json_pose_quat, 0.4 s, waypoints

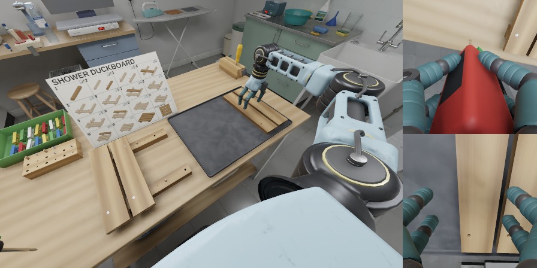R 462 -560 90, 1 2 -100, 2 -100 -2, 77, tips 18 -47 131, 19 47 131, -19 47 131, -19 -47 131. L 328 278 262, 0 0 -100, 20 -98 0, 15, tips 22 15 128, 19 -16 130, -19 -15 129, -19 18 130. Base. Head -34 52. Camera 116 -43 555, 52 -35 -78, -56 -83 0
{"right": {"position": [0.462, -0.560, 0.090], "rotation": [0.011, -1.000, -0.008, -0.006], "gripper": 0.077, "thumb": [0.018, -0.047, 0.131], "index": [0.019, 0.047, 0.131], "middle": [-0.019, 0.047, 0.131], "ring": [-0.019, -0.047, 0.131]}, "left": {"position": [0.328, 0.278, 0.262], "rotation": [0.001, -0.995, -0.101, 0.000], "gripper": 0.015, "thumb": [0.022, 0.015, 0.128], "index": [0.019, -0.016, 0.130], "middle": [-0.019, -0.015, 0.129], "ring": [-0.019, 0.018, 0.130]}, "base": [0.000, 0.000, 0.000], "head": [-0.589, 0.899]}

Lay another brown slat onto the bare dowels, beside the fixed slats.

{"right": {"position": [0.465, -0.576, 0.090], "rotation": [0.002, -1.000, 0.000, -0.003], "gripper": 0.078, "thumb": [0.018, -0.047, 0.132], "index": [0.019, 0.048, 0.132], "ring": [-0.019, -0.047, 0.132]}, "left": {"position": [0.328, 0.278, 0.263], "gripper": 0.001, "thumb": [0.019, -0.015, 0.110], "index": [0.017, 0.027, 0.098], "middle": [-0.021, 0.029, 0.091], "ring": [-0.021, -0.027, 0.098]}}
